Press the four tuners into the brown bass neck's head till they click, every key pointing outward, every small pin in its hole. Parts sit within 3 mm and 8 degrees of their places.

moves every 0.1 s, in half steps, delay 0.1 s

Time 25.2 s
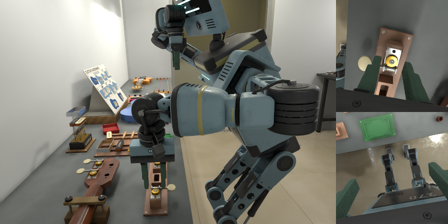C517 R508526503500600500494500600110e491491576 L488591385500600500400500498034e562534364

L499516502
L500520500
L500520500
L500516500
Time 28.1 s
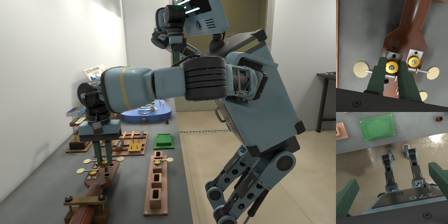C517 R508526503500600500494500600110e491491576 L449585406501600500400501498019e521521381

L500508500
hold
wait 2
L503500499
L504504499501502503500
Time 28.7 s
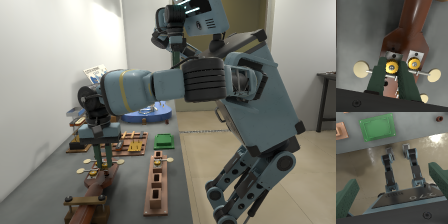C517 R508526503500600500494500600110e491491576 L448587406501600500400501498019e520521381

L503510499
L503518499
L500522500
L500526500
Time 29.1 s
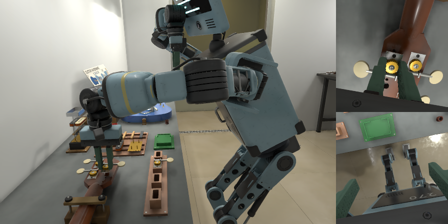C517 R508526503500600500494500600110e491491576 L449589406499600500400499499019e521522380

L500528500
L500528500
L502532501
L502544501
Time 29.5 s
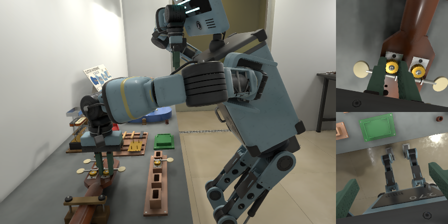C517 R508526503500600500494500600110e491491576 L449593406499600500400499498019e521524380

L503546499
hold
hold
hold
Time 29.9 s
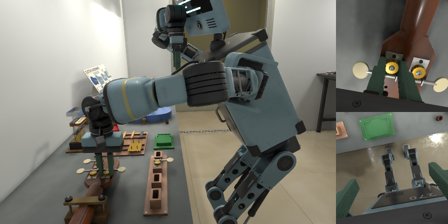C517 R509526503500600500494500600110e491491576 L449593406498600500400498498019e520524380

L503518499
L503500499e501504498
L503496499
hold
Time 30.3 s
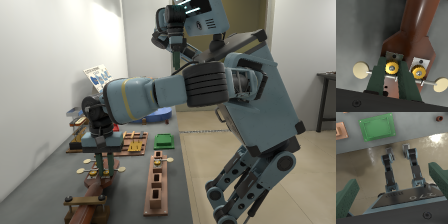C517 R508527503500600500494500600110e491492576 L449593406498600500400498498019e521524380

hold
hold
L500500500500500500500
hold
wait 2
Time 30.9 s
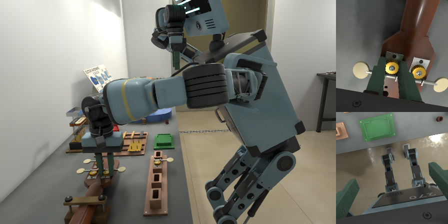C517 R508526503500600500494500600110e491492576 L449593406498600500400498498019e521524380

L501500498500500500512
hold
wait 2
L499500502
L502488501501500498500
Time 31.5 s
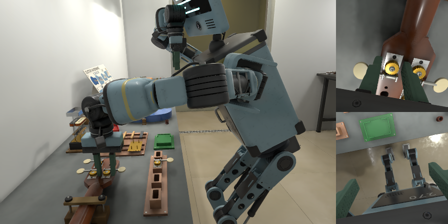C517 R508526503500600500494500600110e491492576 L449593406498600500400498498031e521524380

L502476501499500497503
L508468503499500497500
L520470509
L541480521
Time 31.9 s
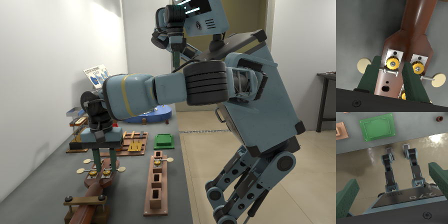C517 R508526503500600500494500600110e491492576 L450589406500600500400500498034e522522380

L565492533
L588498544
L603500551e556510469
L604500554502498501500e552512474
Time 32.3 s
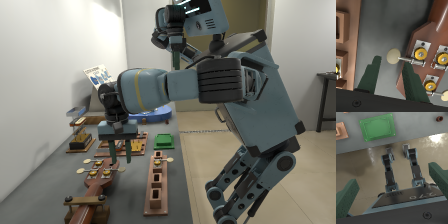C517 R508526503500600500494500600110e491492576 L463586413500600500400500498034e530521375

L595502550e543512479
L575510539
L552520527
L529522514
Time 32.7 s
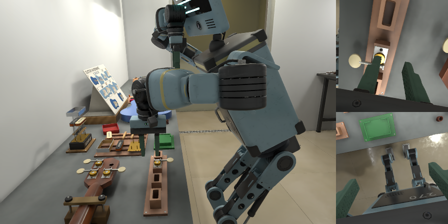C517 R508526503500600500494500600110e491491576 L483587423499600500400499498034e540524370

L511518506
L502510501
hold
hold
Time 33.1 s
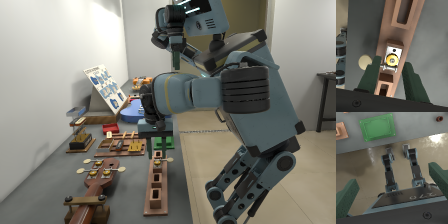C517 R508526503500600500494500600110e491492576 L487591425499600500400499498034e540525370

L498508499501500498497
L498516499
L498522499500498500500
L498522499
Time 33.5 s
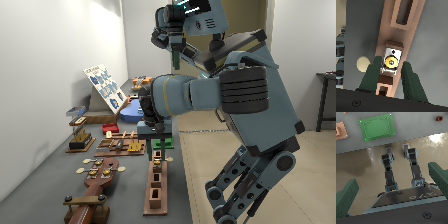C517 R508526503500600500494500600110e491491576 L487593425500600500400500497031e540525370

L499518502
L500510500
L500504500
hold
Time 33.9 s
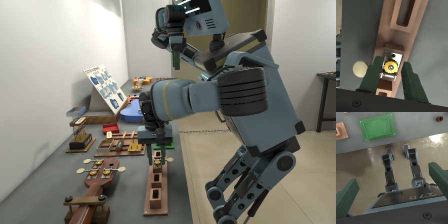C517 R508526503500600500494500600110e491491576 L487597425500600500400500497031e539526370

L500500500500500500469
hold
hold
hold
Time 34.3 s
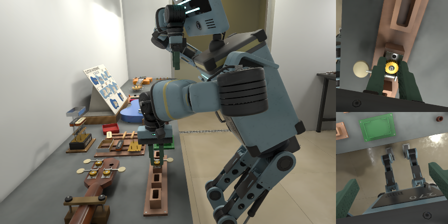C517 R508526503500600500494500600110e491491576 L487597425500600500400500497019e539526370

hold
hold
L500490500
L500476500
L499456502
